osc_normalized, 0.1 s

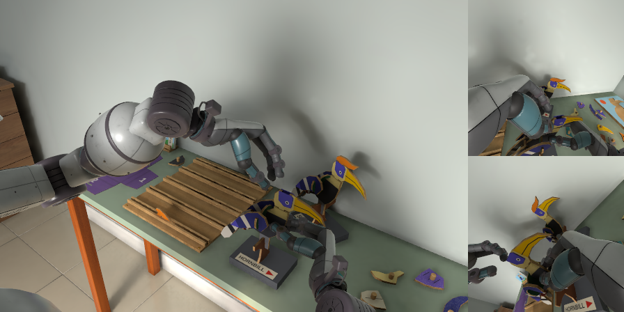R 696 -135 137, 9 100 -1, 99 -9 -14, 1, tips 21 44 153, 33 63 155, 9 68 154. L 691 -96 259, 5 -60 -80, -100 -2 -5, 22, tips 21 -36 153, 33 -79 154, 9 -79 155. Base. Camera 114 -422 697, 70 51 -51, 59 -80 1

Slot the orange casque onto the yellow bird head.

[0.000, 0.000, 0.000, 0.000, 0.000, 0.000, 1.00, 0.000, 0.000, 0.000, 0.000, 0.000, 0.000, 0.000, 0.000, 0.000, -0.012, 0.113, -0.056, 0.096, -0.011, 0.000, 0.63, 0.000, 0.000, 0.000, 0.000, 0.000, 0.000, 0.000, 0.000, 0.000, 0.000, 0.000, 0.000]
